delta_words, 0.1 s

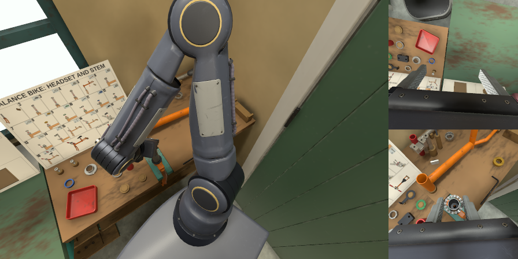R -152 551 315, 11 79 61, 98 0 -19, 39. L -521 431 75, 0 100 0, -78 0 -62, 110. Base. Camera 1512, 0 83 55, 100 0 0

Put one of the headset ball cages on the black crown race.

R left 1 down 11 close 10 L right 0 B500500500
